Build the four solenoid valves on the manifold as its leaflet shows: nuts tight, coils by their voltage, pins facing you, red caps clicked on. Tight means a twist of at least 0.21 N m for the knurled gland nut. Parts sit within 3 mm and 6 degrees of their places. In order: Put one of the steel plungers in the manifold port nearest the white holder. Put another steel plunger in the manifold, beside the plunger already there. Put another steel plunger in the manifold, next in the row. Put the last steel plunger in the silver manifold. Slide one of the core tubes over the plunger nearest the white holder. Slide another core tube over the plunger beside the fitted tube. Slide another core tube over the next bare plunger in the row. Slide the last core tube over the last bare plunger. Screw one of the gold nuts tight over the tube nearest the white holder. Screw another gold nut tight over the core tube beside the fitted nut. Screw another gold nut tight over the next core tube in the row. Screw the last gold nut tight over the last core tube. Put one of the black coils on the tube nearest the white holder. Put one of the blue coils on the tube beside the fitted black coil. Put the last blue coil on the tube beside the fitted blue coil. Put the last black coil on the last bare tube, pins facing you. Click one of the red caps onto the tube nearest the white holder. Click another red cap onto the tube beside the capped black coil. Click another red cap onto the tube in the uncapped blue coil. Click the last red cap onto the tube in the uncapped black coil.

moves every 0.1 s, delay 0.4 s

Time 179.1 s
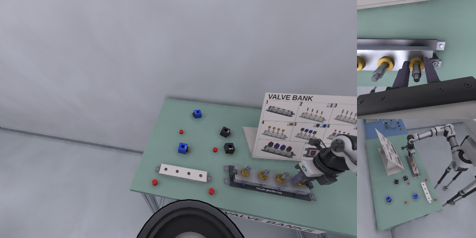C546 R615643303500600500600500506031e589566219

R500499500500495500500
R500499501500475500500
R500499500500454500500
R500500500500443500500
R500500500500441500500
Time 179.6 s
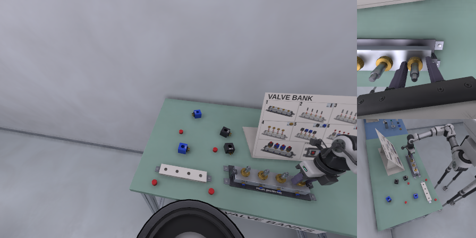C546 R616643303500600500600500505040e588566219

R499500500500440500500e500508497
R500500500500440500500
R500501500500441500500
R500500500500441500500
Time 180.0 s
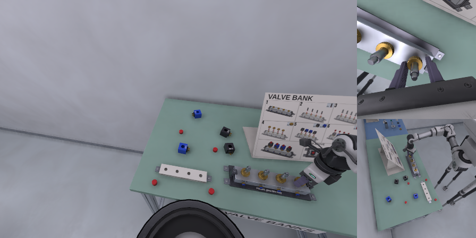C546 R616642303500600500582500558040e588567219

R500500500500441501500
R500500499500441501500
R500500500501440500500
R500500500501440500500
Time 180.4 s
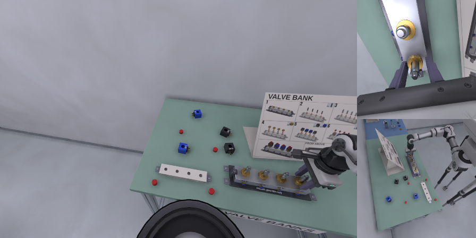C546 R616642303500600500508500600040e589569218

R500500500500441500500e500507498
R500500500500441500500
R500500500500441500500
R500500500500440500500
